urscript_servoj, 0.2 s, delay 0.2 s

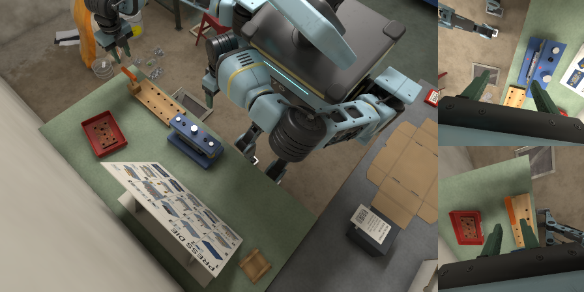R joints 113 82 -73 101 -87 105 -73, 422 -505 217, -1 0 -100, -100 -5 1, 34. L joints 134 -11 -89 98 -72 85 25, 293 -144 220, 0 -1 -100, 99 11 0, 78. Torso joints 425. Base. Camera 690 226 938, -34 -29 -89, -72 70 4
servoj([1.9668, 1.4272, -1.2699, 1.7712, -1.5232, 1.8382, -1.2758]) # right
rq_move(176) # right
servoj([2.3387, -0.1940, -1.5468, 1.7047, -1.2538, 1.4792, 0.4300]) # left
rq_move(74) # left
set_torso([0.425])
set_base([0.000, 0.000, 0.0000])

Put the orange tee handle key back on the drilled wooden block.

halt
